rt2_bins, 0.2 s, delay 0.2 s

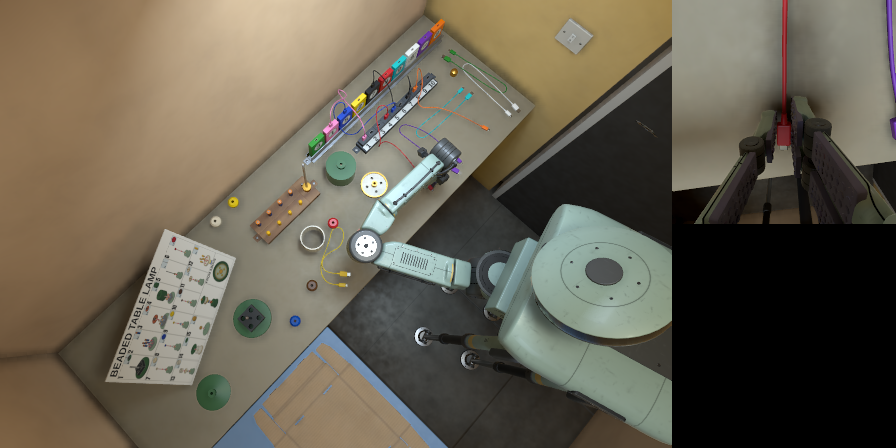R 491 -254 32, -3 1 -100, -43 -90 0, 12. Base. Camera 552 328 1440, 10 -21 -97, -87 -49 1

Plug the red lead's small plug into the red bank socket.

0 137 114 153 122 103 132 255 128 128 128
